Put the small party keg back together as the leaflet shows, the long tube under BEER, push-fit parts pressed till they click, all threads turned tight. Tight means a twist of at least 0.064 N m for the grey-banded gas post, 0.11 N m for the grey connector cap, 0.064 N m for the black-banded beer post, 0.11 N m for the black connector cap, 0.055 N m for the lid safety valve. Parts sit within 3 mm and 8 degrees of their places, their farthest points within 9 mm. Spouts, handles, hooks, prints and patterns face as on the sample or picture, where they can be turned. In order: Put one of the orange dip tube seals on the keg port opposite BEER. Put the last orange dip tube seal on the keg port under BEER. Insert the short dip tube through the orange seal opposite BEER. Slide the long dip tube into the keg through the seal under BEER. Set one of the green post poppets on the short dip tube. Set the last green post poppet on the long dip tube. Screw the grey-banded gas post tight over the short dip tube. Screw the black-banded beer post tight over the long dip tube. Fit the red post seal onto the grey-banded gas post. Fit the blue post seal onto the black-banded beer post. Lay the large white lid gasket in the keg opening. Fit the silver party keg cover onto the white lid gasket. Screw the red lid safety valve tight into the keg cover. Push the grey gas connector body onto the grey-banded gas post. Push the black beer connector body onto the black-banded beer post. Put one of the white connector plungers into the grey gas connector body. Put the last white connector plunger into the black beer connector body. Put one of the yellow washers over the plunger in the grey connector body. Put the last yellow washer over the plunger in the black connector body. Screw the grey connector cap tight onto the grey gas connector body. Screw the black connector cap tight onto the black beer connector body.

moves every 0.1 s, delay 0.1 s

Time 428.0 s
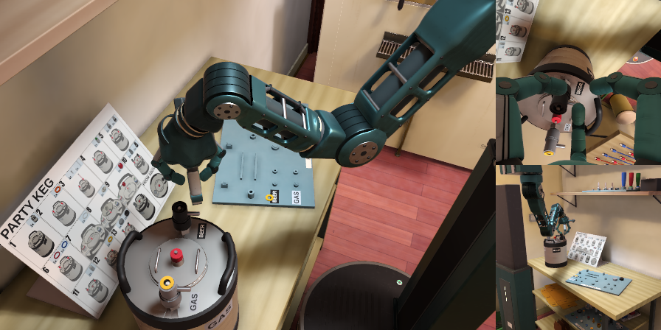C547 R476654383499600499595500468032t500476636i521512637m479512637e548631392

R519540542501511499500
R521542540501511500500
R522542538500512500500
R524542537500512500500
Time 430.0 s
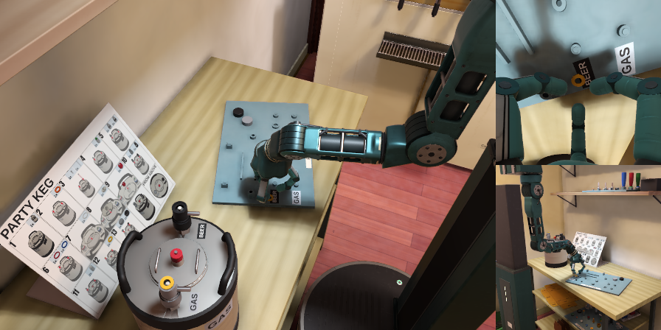C547 R514716429500600499561499421032t500476636i521512637m479512637e588644404

R500517500
R500519500
R499515500
R500509500
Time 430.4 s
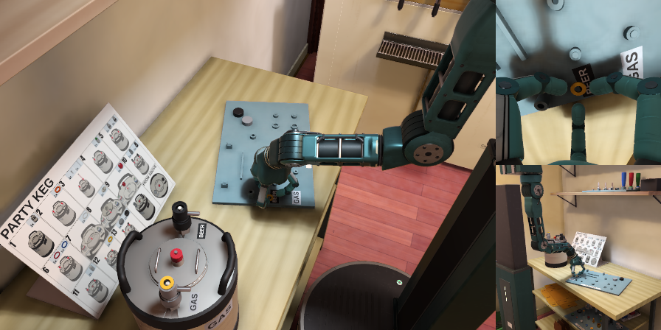C547 R513723429500600500561500421032t500476636i521512637m479512637e586644405

hold
hold
Rt500504500i497498500m503498500
Rt500506500i495497500m505497500
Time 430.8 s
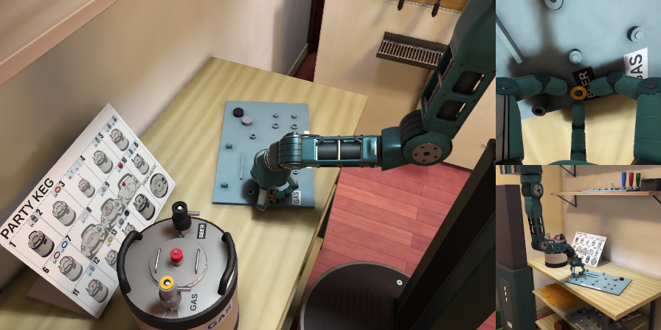C547 R514724429500600500561500421031t500477636i520512637m480512637e585644405

hold
Rt500504500i495497500m505497500
Rt500503500i495497500m505497500
Rt500503500i495497500m505497500
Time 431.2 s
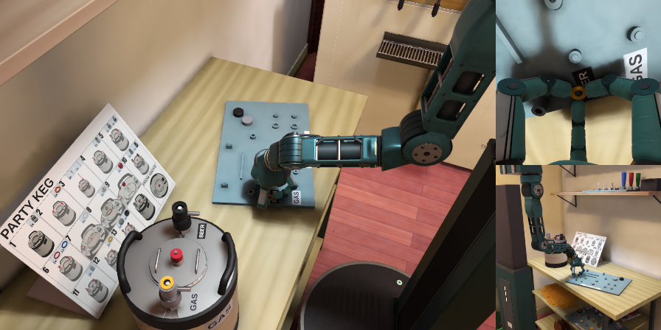C547 R514724429500600500561500421017t500483637i514508637m486508637e586644405

Rt500504500i495497500m505497500
Rt500500499i498499498m502499498
Rt500502497i495497496m505497496
Ri495497495
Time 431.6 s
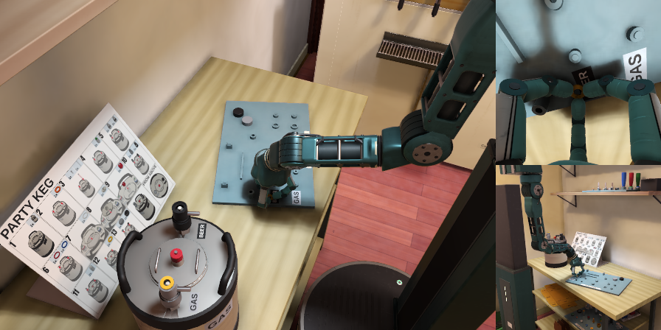C547 R514724429500600500561500421015t500483637i513508637m487508637e586644405

hold
Ri495497497
hold
hold
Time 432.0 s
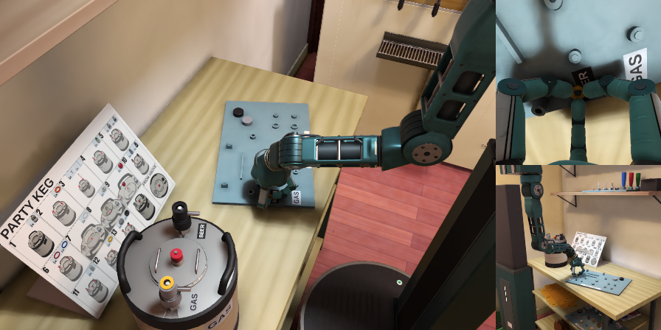C547 R514724429500600500561500421015t500483636i513508637m487508637e586644405

R497488498501499500500
R492475496501497500500
R482464489500494500500
R474459483500490500500
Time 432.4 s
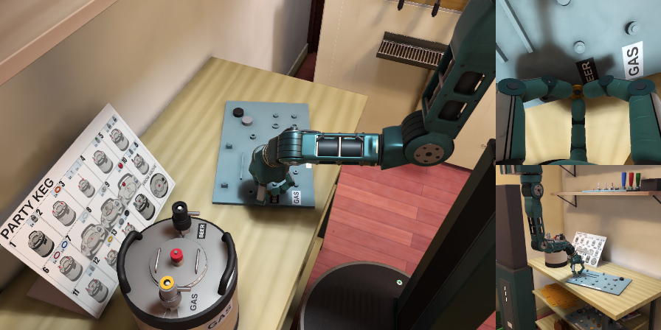C547 R510716427500600501564501424015t500483636i513508637m487508637e586644404

R468454477500488500500
R466453474500487500500
R466452471499487500500
R468452469499487500500
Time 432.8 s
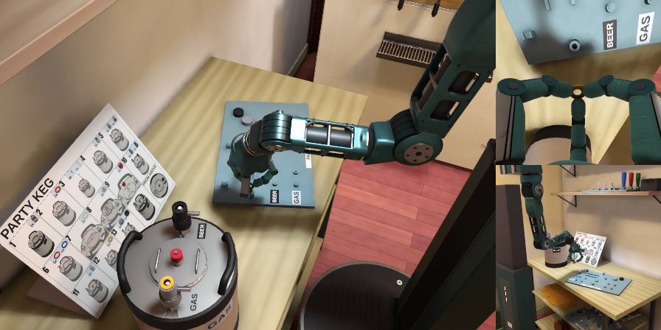C547 R497696417499600501577501436015t500483636i513508637m487508637e577643404

R470452467500487500500
R471452466500487500500
R473452465500487499500
R474452464499487499500
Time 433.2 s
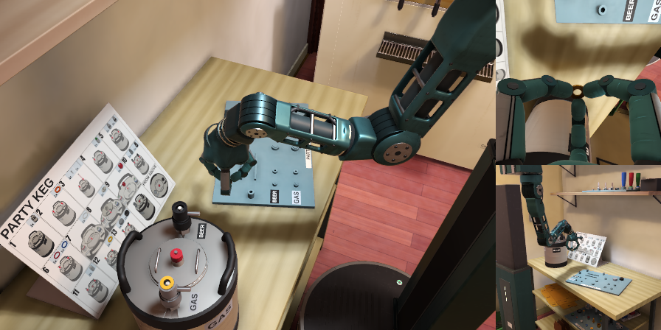C547 R486677403499600501587501452015t500483636i513508637m487508637e564639401

R476452462499488500500
R478452461499488500500
R480453459500488500500
R481456457500488500500
